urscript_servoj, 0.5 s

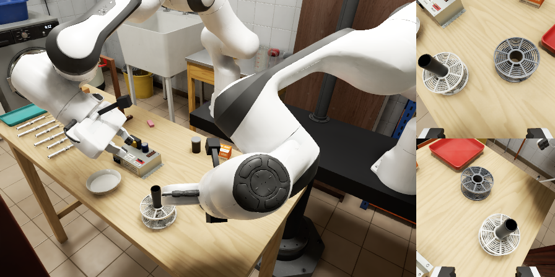R joints -3 36 2 82 40 90 37, 695 -238 190, -35 67 -66, 79 59 19, 50. L joints 12 43 10 76 35 75 53, 684 11 165, -35 -56 -75, -74 66 -14, 68. Camera 1016 263 614, -65 -49 -58, -61 79 0
servoj([-0.0538, 0.6334, 0.0411, 1.4360, 0.7022, 1.5680, 0.6400]) # right
rq_move(96) # right
servoj([0.2128, 0.7444, 0.1831, 1.3225, 0.6086, 1.3077, 0.9197]) # left
rq_move(38) # left

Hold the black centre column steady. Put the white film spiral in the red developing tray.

servoj([-0.0905, 0.7676, 0.0952, 1.4271, 0.9462, 1.5167, 0.8035]) # right
servoj([0.2250, 1.0715, 0.2454, 1.0212, 0.7750, 1.2505, 1.1036]) # left
